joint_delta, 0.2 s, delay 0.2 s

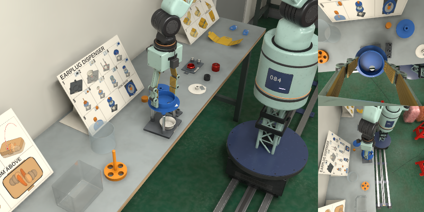R joints 27 39 107 1 33 75, 693 -343 169, 1 0 -100, -97 23 -1, 97. Torso joints 144. Base. Camera 1810 303 1141, -67 -40 -62, -52 86 0

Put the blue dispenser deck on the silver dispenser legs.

R500503503495498508490 B500500500
